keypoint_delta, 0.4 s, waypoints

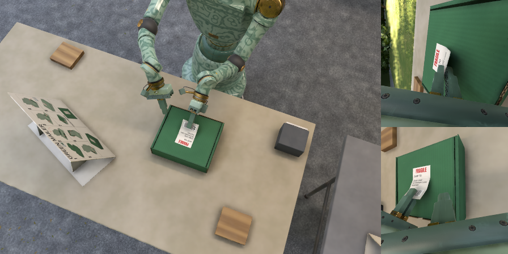R -94 1261 640, 24 80 -55, -92 37 14, 0. L 15 1296 587, -33 59 -74, 24 81 54, 5. Base. Camera 2140, 1 91 41, 100 -1 0

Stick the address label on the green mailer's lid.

R500500500504499499496502500 L484484399469514534465524540
